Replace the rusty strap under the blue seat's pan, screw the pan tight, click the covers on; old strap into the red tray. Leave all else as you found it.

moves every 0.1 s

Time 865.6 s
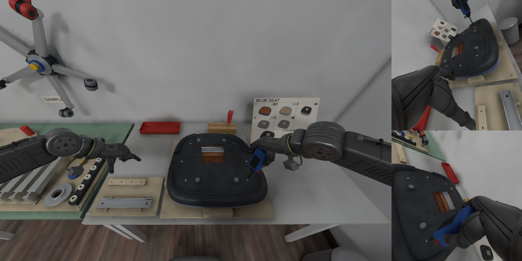C542 R556598320500600502447498584036t514513604i518562605m503561605r489561602l477558592e626556252 L433609321500600500415500447061t512510603i513411604m505464562r492466556l482467550e371555250 E500542

hold
hold
R502507499
hold
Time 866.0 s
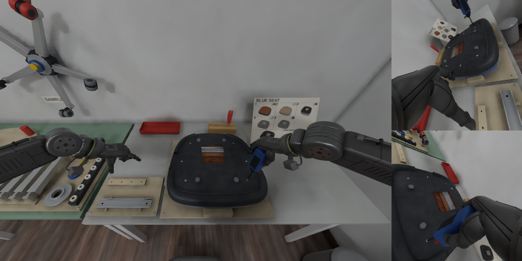C542 R556598320500600502446498584036t514513604i518562605m503561605r489561602l477558592e626556252 L433609321500600500415500447061t512510603i513411604m505464562r492466556l482467550e371555250 E500542

hold
hold
hold
R501506499
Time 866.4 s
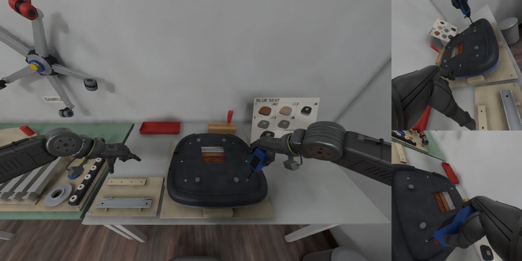C542 R556598320500600502446498584036t514513604i518562605m503562605r489561602l477558592e626556252 L433609321500600500415500447061t512510603i513411604m505464562r492466556l482467550e371555250 E500542

R501499499
R501491499
R498479499
R492468499
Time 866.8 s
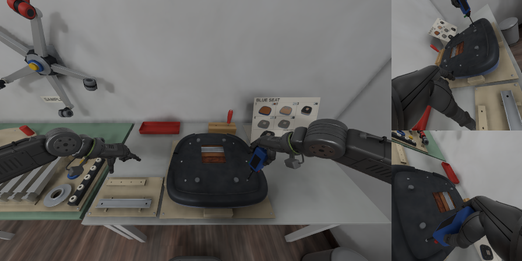C542 R556597320500600501447499584037t514513604i518562605m503562606r489561602l477558592e626555251 L433608321500600500415500447061t512510603i513411604m505464562r492466556l482467550e371555249 E500542

R474471498
R456481499500501500500e484491543
R443491500500502500500
R439495501500503500500
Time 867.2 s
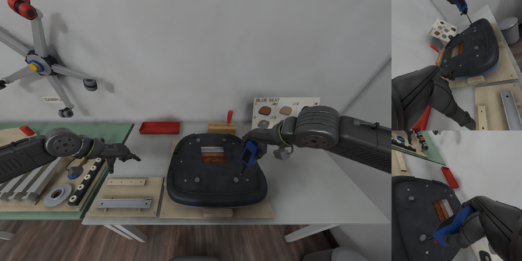C542 R544589320500600501447499585037t514513604i518562605m503562606r489562602l477558592e622553264 L433608320500600500415500447061t512510603i513411604m505464562r492466556l482467550e371555249 E500542

R437497500500503500500
R437498499500503500500e458491560
R437498498e452479555
R437498499500502500500e446465549
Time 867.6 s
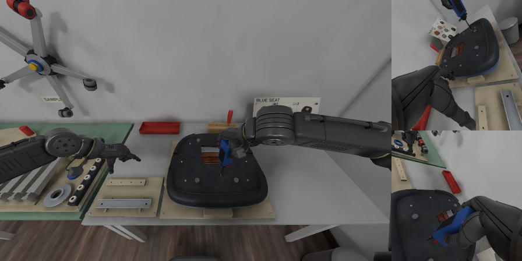C542 R522588320500600500450500587037t514513604i518562605m503562606r489562602l477558592e608550284 L433609320500600500415500447061t512510603i513411604m505464562r492466556l482467550e371555249 E500542

R437498499500502500500e442457542
R438498500500503500500e438460536
R439498499500503501500e436464529
R441499499500503501500e436471523
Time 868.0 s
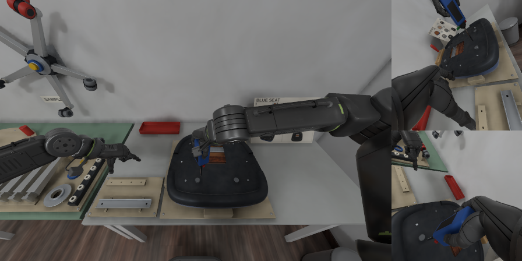C542 R501588321501600499453501588037t514513604i518562605m503562606r489562602l477558592e588536298 L433609320500600500415500447061t512510603i513411604m505464562r492466556l482467550e371555249 E500542

R452504499e447483517
R466508499
R482507499
hold
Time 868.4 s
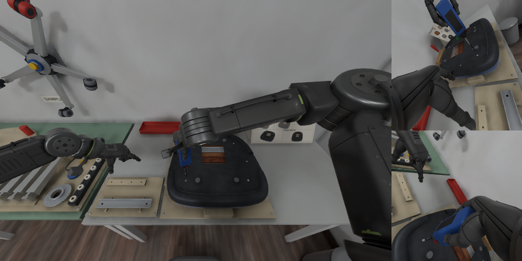C542 R487590321500600499455501589037t514513604i518562605m503562606r489562602l477558592e573532303 L433608320500600500415500447061t512510603i513411604m505464562r492466556l482467550e371555249 E500542

hold
hold
hold
hold
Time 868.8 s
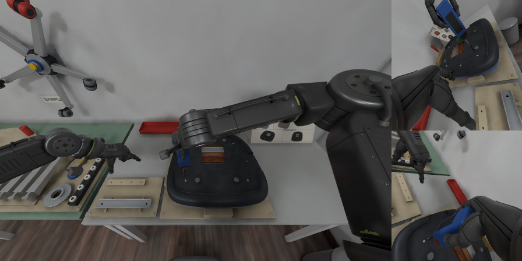C542 R486591321500600500454500589037t514513604i518562605m503562606r489562602l477558592e572532303 L433608320500600500415500447061t512510603i513411604m505464562r492466556l482467550e371555249 E500542

hold
hold
hold
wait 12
Rt501523495m500492498r500496499
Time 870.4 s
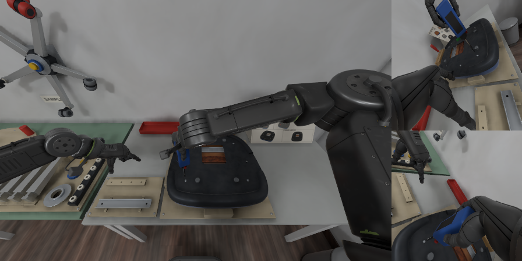C542 R486591321500600500454500589037t514513604i518562605m503562606r489562602l477558592e572532303 L433608320500600500415500447061t512510603i513411604m505464562r492466556l482467550e371555249 E500542

hold
hold
hold
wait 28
Rt499524494m501492497r501497499
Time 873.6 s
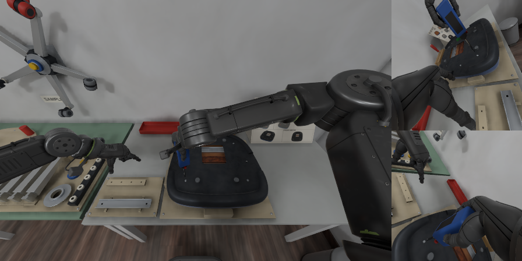C542 R486591321500600500454500589037t515513604i518562605m503562606r489561602l477558592e572532303 L433608320500600500415500447061t512510603i513411604m505464562r492466556l482467550e371555249 E500542

hold
hold
hold
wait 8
Rt501524495r500497500
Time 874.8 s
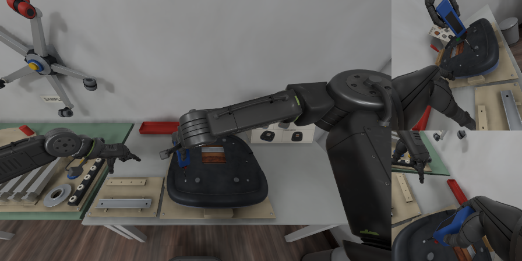C542 R486591321500600500454500589037t514513604i518562605m504562605r490561602l477558592e572532303 L433608320500600500415500447061t512510603i513411604m505464562r492466556l482467550e371555249 E500542

hold
hold
hold
hold
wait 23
